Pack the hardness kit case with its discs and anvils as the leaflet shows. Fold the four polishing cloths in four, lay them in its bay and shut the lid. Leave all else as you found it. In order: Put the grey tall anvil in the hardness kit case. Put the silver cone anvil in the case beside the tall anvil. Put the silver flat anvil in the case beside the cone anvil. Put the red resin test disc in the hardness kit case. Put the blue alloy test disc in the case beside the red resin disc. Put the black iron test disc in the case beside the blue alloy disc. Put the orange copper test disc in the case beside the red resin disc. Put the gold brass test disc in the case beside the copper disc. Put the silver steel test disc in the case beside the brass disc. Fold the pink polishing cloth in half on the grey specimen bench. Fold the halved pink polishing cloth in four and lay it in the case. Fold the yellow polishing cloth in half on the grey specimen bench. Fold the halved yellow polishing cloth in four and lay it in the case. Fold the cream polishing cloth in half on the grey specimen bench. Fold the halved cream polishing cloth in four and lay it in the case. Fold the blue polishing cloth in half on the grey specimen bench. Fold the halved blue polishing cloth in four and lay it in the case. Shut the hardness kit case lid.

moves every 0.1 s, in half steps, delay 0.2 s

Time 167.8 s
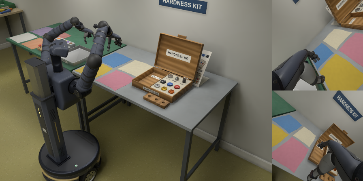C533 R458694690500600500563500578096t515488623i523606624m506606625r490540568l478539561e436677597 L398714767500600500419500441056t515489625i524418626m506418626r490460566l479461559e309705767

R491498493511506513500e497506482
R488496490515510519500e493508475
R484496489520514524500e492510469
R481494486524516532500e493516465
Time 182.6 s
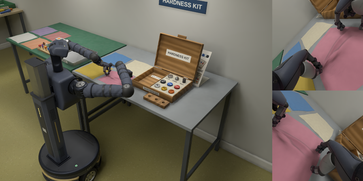C533 R477779711500600501548499588053t515513624i523580626m506581625r490541566l479539560e485740610 L435780740501600501421502439000t515465625i523453625m507451626r490457556l478458551e347722769

R499502502498500501500
R500504500
R502506501
R502508501
R500506500
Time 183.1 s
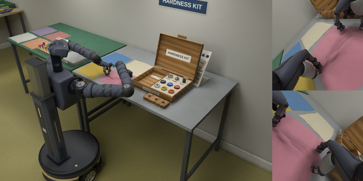C533 R476779711500600500547500588053t515513624i523580626m506581625r490541566l479539560e485740611 L435780740501600501421502439000t515465625i523453625m507451626r490457556l478458551e347722769

R500504500
R500504500498502501500
hold
hold
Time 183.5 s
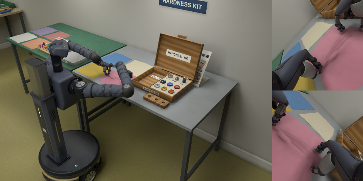C533 R477780711500600500547500588053t515513624i523580626m506581625r490541566l479539560e485740611 L434780740501600501421502439000t515465625i523453625m507451626r490457556l478458551e347722769

hold
Rt500510500i500492499m500492500
Rt500513500i500488499m500488500
Ri500489500m500488500
Rt501506499i500497500m500498500
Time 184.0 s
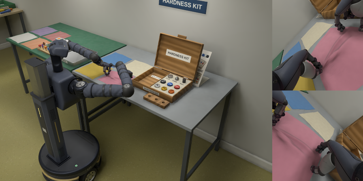C533 R477780711500600499548501588044t515518624i523576625m506576625r490541566l479539560e485740611 L434780740501600501421502439000t515465625i523453625m507451626r490457556l478458551e347722769

Rt502515496i499493498m500495498r500500497l500500497
Rt502524493i499488497m500490497
Rt501519494m500491497r500500497
Rt500509498m500494499r500500497l501501498
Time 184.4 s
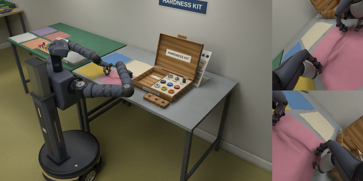C533 R477781711499600499548501588025t516529623i523568625m506569624r490541565l479539559e485740611 L434780740501600501421502439000t515465625i523453625m507451626r490457556l478458551e347722769

Rt500498502i500499501m500499501l501501498
Rt499494503i500500501m500501502r500500497l501501498
Rt499493503r500500497l500500498
Ri501500501m500500501l500500498
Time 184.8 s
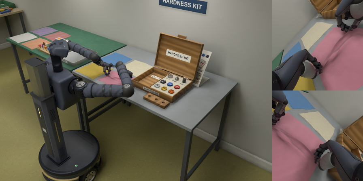C533 R477781711499600499548502588000t516545619i523559623m506560623r490541561l479540556e485740612 L435780740501600501421502439000t515465625i523453625m507451626r490457556l478458551e347722769

Rt500496502i501501501m500500501r500501498
Rt500497501r499502500
Rt500498501r499501501l500500501
Rr500500502
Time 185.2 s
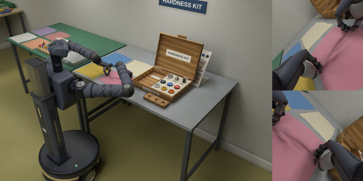C533 R477781711499600499548502588008t515537623i523559625m506560624r490541558l479540553e485740612 L435780740501600501421502439000t515465625i523453625m507451626r490457556l478458551e347722769

R500500500t500496501i500503501m500503501l500500502
R500498500t500491501i500508501m500507501r500499505l501498503
R498494499502498499500t500488501i500511501m500510501l501498503
R499492498t500490500i500509500m500509500r500499505l501499503
R497492495502500499500m500505500r500500502l500500502
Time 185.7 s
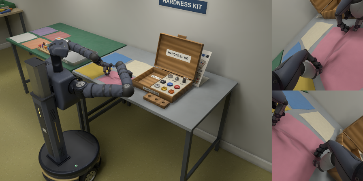C533 R476780711500600499548501588024t515528624i523566626m506567625r490540563l479539557e485740611 L435780740501600501421502439000t515465625i523453625m507451626r490457556l478458551e347722769

R495494495r500500502
R495496495l500500501
R496500493
hold
